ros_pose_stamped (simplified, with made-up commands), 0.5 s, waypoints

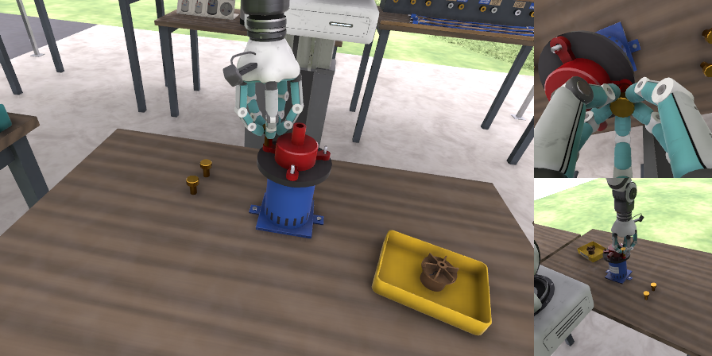R 525 30 190, 3 10 -99, -95 -29 -6, 20, tips 0 -19 146, 17 -5 145, 10 14 146, -11 15 145, -18 -7 146. Base. Camera 1047 107 475, -79 -11 -60, -19 98 7
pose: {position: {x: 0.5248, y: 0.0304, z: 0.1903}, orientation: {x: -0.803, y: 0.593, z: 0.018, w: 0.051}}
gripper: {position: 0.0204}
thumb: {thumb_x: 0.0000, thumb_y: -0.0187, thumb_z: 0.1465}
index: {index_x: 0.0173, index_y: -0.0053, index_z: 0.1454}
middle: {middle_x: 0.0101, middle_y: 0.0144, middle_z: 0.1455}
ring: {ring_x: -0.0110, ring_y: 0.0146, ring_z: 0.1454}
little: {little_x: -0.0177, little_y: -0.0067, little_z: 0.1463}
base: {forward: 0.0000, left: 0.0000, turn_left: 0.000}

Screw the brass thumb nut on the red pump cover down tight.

pose: {position: {x: 0.5248, y: 0.0304, z: 0.2043}, orientation: {x: -0.836, y: 0.546, z: 0.015, w: 0.056}}
gripper: {position: 0.0217}
thumb: {thumb_x: 0.0000, thumb_y: -0.0198, thumb_z: 0.1465}
index: {index_x: 0.0174, index_y: -0.0044, index_z: 0.1454}
middle: {middle_x: 0.0105, middle_y: 0.0155, middle_z: 0.1457}
ring: {ring_x: -0.0120, ring_y: 0.0147, ring_z: 0.1454}
little: {little_x: -0.0190, little_y: -0.0069, little_z: 0.1466}
base: {forward: -0.0005, left: -0.0003, turn_left: 0.000}
